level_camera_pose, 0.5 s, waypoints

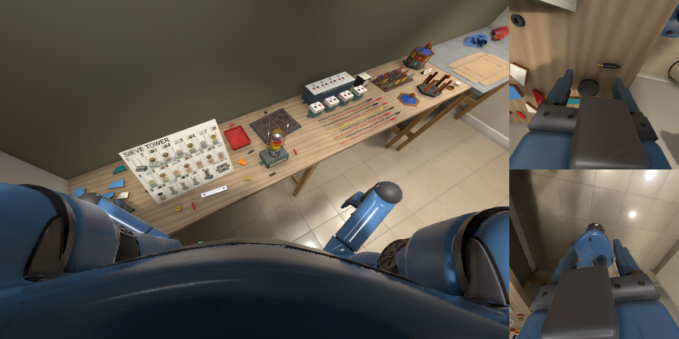R 429 741 200, 0 100 0, 73 0 -68, 69. L -545 769 173, 0 100 1, 48 0 -88, 75. Base. Camera 840, 0 87 48, 100 0 0
R607685300500600500573500432069 L364692293500600501548500412075 B500500500

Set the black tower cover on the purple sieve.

L350697287500600500552500415075
